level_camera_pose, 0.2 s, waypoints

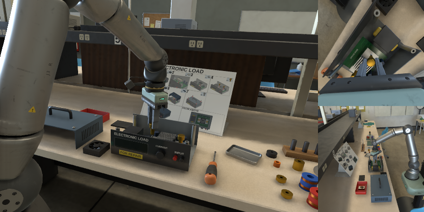R -6 283 684, 0 100 0, -45 0 89, 24. Base. Camera 388, 2 30 95, 100 -6 0
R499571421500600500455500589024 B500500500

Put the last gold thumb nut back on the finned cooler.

R499573421500600500455500589000 B501500500
